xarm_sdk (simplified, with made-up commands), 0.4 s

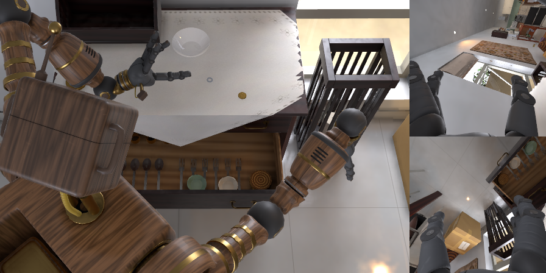R 699 -237 555, 0 0 -100, 0 100 0, 126, tips 0 -75 145, 23 74 147, 0 74 147, -23 74 147. L 522 253 771, 78 -52 35, 25 -25 -93, 126, tips 0 76 145, 23 -102 129, 0 -74 147, -23 -102 129. Camera 0 -399 1829, 34 34 -88, 71 -71 -1
right.set_servo_cartesian([698.7, -237.4, 555.0, -179.9, 0.0, 179.9])
right.set_gripper_position(850)
right.move_thumb(0.0, -75.3, 145.1)
right.move_index(23.0, 73.6, 146.7)
right.move_middle(0.0, 73.6, 146.7)
right.move_ring(-23.0, 73.6, 146.7)
left.set_servo_cartesian([522.4, 252.9, 770.9, -69.5, -3.5, -125.0])
left.set_gripper_position(850)
left.move_thumb(0.0, 75.5, 145.0)
left.move_index(23.0, -102.3, 129.5)
left.move_middle(0.0, -74.0, 146.6)
left.move_ring(-23.0, -102.4, 129.5)

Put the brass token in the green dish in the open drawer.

right.set_servo_cartesian([699.1, -237.0, 554.6, -179.9, 0.0, 180.0])
left.set_servo_cartesian([538.7, 261.7, 731.7, -78.8, -6.8, -115.8])
left.move_thumb(0.0, 75.7, 144.9)
left.move_index(23.0, -102.2, 128.7)
left.move_ring(-23.0, -102.2, 128.7)
